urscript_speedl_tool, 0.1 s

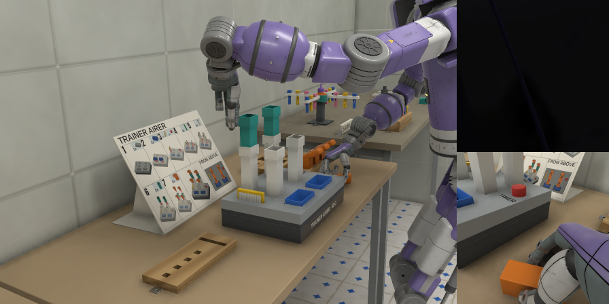R 341 536 1494, -5 86 -50, -100 -1 8, 26, tips 15 24 124, 24 65 126, 6 66 125, -10 40 63. L -1 230 1073, 0 100 0, -3 0 -100, 20, tips 15 -29 124, 23 -64 126, 6 -64 125, -10 -40 66. Base. Camera 563, -1 27 96, 100 4 0

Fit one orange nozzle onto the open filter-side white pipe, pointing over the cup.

speedl(in_tool([0.035, -0.014, -0.089, -0.01, -0.39, -0.06]), a=5) # right
rq_move(225) # right
set_thumb([0.000, 0.000, 0.000]) # right
set_index([0.000, 0.000, 0.000]) # right
set_middle([0.000, 0.000, 0.000]) # right
set_ring([0.000, 0.000, -0.013]) # right
speedl(in_tool([0.000, 0.000, 0.000, 0.00, 0.00, 0.00]), a=5) # left
rq_move(201) # left
set_thumb([0.000, 0.000, 0.000]) # left
set_index([0.000, 0.000, 0.000]) # left
set_middle([0.000, 0.000, 0.000]) # left
set_ring([0.000, 0.000, 0.000]) # left
set_base([0.000, 0.000, 0.00])
